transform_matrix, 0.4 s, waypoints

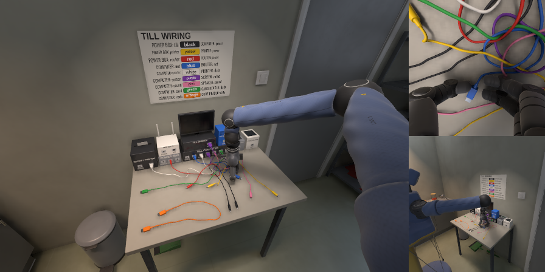R 734 -387 808, -7 -10 -99, 87 -49 -1, 21, tips 0 -22 159, 15 21 160, -15 21 160. Base. Head -17 32. Camera 142 -33 1500, 81 -24 -54, -29 -96 0
matrix: 0.487 0.871 -0.066 0.734 0.865 -0.492 -0.102 -0.387 -0.122 -0.008 -0.993 0.808; gripper: 0.021; thumb: 0.000 -0.022 0.159; index: 0.015 0.021 0.160; middle: -0.015 0.021 0.160
base: 0.000 0.000 0.000
head: -0.296 0.561

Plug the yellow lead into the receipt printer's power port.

matrix: 0.487 0.871 -0.066 0.734 0.865 -0.492 -0.102 -0.386 -0.122 -0.007 -0.993 0.811; gripper: 0.020
